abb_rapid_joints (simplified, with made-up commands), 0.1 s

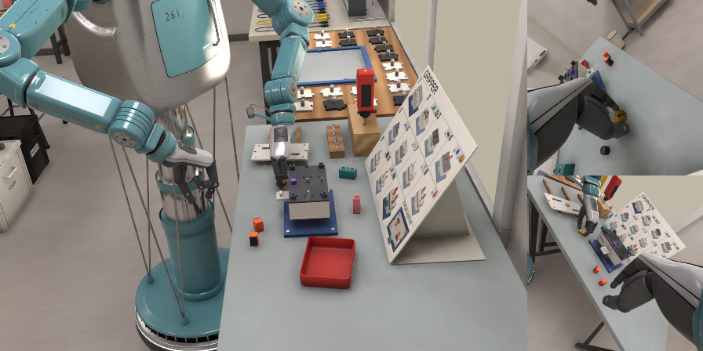R joints 50 73 -74 98 103 -37 -48, 413 -342 952, 0 0 -100, 58 82 0, 10, tips 15 29 125, 15 64 125, 7 44 74. L joints 47 17 -90 79 33 -35 23, 395 -30 815, 0 0 -100, -55 84 0, 18, tips 16 -23 124, 15 -69 126, 6 -43 75. Torso joints 435. Base. Camera 1156 -1082 1599, -53 68 -51, 82 57 -9
T_ROB_R: MoveAbsJ [49.6,73.2,-73.8,97.6,103.3,-36.8,-47.9], v10, fine, tool0;
T_ROB_R: g_MoveTo 9.7;
T_ROB_R: Set_thumb [15.4,29.3,124.5];
T_ROB_R: Set_index [15.3,64.4,125.5];
T_ROB_R: Set_middle [6.6,43.6,74.0];
T_ROB_L: MoveAbsJ [46.8,16.7,-90.4,79.2,32.9,-34.8,23.0], v10, fine, tool0;
T_ROB_L: g_MoveTo 18.4;
T_ROB_L: Set_thumb [15.6,-23.0,124.3];
T_ROB_L: Set_index [15.0,-69.4,125.9];
T_ROB_L: Set_middle [6.3,-43.4,74.6];
Set_torso [435.2];
Set_base [0.0,0.0,0.0];

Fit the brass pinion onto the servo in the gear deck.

T_ROB_R: g_MoveTo 10.0;
T_ROB_R: Set_thumb [15.5,29.6,124.6];
T_ROB_R: Set_index [15.7,63.7,125.4];
T_ROB_R: Set_middle [6.6,43.7,74.1];
T_ROB_L: MoveAbsJ [46.9,16.7,-90.5,79.2,32.9,-34.9,23.0], v10, fine, tool0;
T_ROB_L: g_MoveTo 11.9;
T_ROB_L: Set_thumb [14.6,-27.0,124.3];
T_ROB_L: Set_index [15.0,-62.4,124.9];
T_ROB_L: Set_middle [6.0,-43.4,75.0];
Set_base [-0.1,0.0,0.0];
